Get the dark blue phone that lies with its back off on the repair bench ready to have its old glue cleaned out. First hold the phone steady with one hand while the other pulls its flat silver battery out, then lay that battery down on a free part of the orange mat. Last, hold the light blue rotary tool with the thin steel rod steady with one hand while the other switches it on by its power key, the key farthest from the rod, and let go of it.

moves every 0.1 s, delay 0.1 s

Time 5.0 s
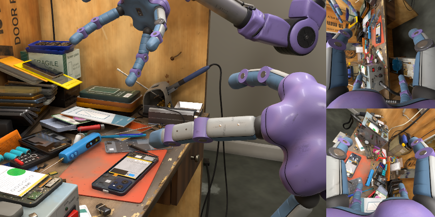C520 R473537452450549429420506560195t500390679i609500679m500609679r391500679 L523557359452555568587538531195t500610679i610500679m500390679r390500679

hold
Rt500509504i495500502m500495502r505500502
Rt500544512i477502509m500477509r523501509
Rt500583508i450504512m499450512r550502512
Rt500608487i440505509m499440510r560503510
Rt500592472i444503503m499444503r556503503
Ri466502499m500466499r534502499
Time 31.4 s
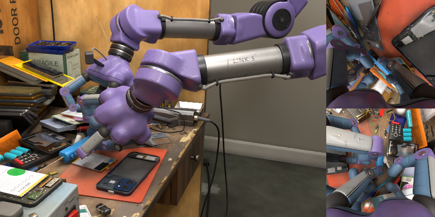C520 R458591460466585459466530589013t500501678i535500632m500534632r466500632 L464595449449573545567567468015t500500679i534500632m500466632r466500632

Rt500498501
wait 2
Rt500497502 L497502501
L494504502
L492503503
L493502503
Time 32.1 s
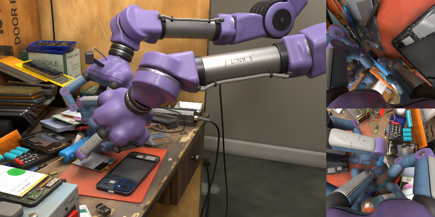C520 R458591461466585459466530589013t500501678i535500632m500534632r466500632 L463596450448573545567567468015t500500679i534500632m500466632r466500632

L494500503
Rt500496502 L495500503
L496500502
hold
hold
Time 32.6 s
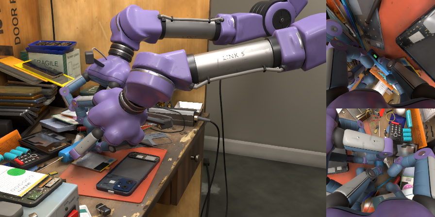C520 R458591461466585459466530589013t500501678i535500632m500534632r466500632 L461597451449573545567567468015t500501679i534500632m500466632r466500632

Rt500495502 L505498497
L512494493
L514489489500501499500
R501509501 L512483486499501498500
R501501501t500497502 L508475482498501496500
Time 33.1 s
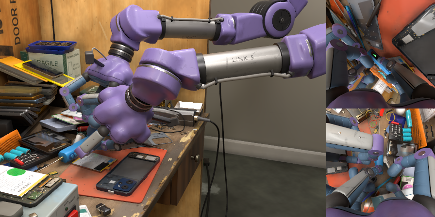C520 R458591461466585459466530589015t500500678i535500632m500534632r466500632 L465594448449573545567567468015t500500679i534500632m500466632r466500632

R501492500 L506468480497501495500
R501482499 L505462477496501494500
R502474499t500502499 L507461476496501494500
R507470499501500498500t500503499 L507465476495500495500
R511467499502500497500 L507471478495500495500
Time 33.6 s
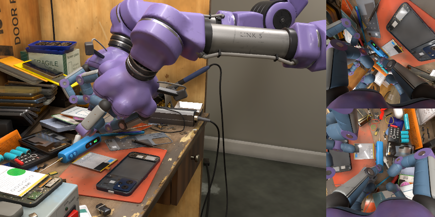C520 R459584461467585460466529589017t500497680i535500632m500534632r466500632 L469577437456580541572559463015t500500679i534500632m500465632r466500632

R514462500503500497500 L506477483496500496500
R516462502504500497500t500501499 L504483488497499497500
R514468504503500498500 L503492494
R510477503502500498500 L501497498
R505489502
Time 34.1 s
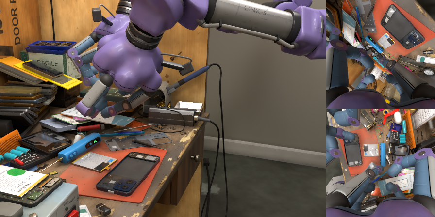C520 R465567461470588463468527591014t500500679i535500632m500534632r466500632 L472567429460584535575553461015t500500679i534500632m500465632r466500632

R501496501
hold
R499500500501500500500
hold
hold
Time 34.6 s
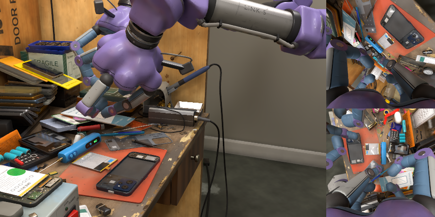C520 R467563462471589465468526591014t500500678i535500632m500534632r466500632 L472567429460585535576552461015t500500679i534500632m500465632r466500632

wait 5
Rt500494503i501500505m500501505r499500505
Rt500474509i511500525m500512525r489500525
Rt500434512i540500544m500540544r460500544
Rt500410502i559500540m500560540r440500541
Rt500424493i557499521m500558521r442500522
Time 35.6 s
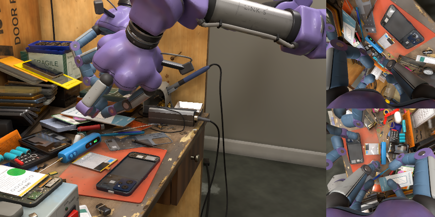C520 R467563462471589465468525591055t500472688i547501659m500546659r454500658 L472567429460585535576552461015t500500679i534500632m500465632r466500632

Rt500457490
Rt500482494r485500499
Rt500489496i510500499m500509499r491500498
Rt500493497
hold
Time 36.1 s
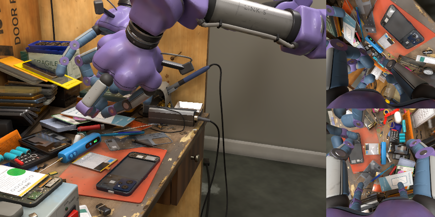C520 R467563462471589465468525591193t500393681i605500680m500605680r394500680 L472567429460585535576552461015t500500679i534500632m500465632r466500632

Lt500505502i501500504m500499504r499500505
Rt500501500 Lt500526509i511500525m500489525r489500525
Lt500565512i540500544m500460544r460500544
Lt500590502i560500541m500441541r441500541
Lt500576493i558500522m500442522r442500522
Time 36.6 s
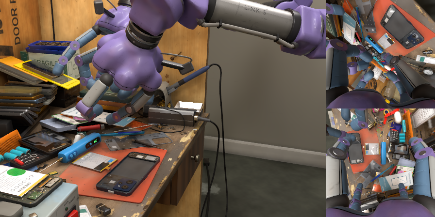C520 R467563462471589465468525591195t500389679i610500679m500610679r391500679 L472567429460585535576552461036t500516685i539500648m500460648r460500648

Li535500504m500465504
L500499500t500518493i515500499m500485499r485500499
Lt500511496i509500498m500491498r491500498
Lt500507497
hold
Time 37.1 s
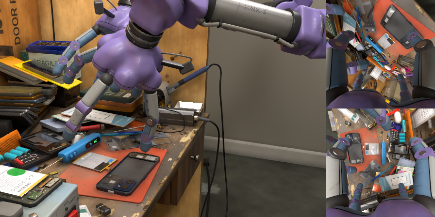C520 R467563462471589465468525591195t500390679i610500679m500610679r391500679 L472567429460585535576552461193t500607680i605500680m500394680r395500680

hold
Lt500499500i501500500
hold
hold
hold
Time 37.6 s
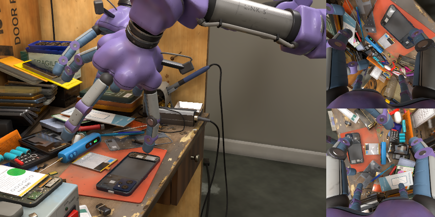C520 R467563462471589465468525591195t500390679i610500679m500610679r391500679 L472567429460585535576552461195t500610679i610500679m500391679r391500679

hold
hold
hold
hold
hold
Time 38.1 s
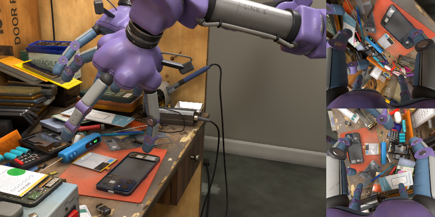C520 R467563462471589465468525591195t500390679i610500679m500610679r391500679 L472567429460585535576552461195t500610679i610500679m500391679r391500679

done
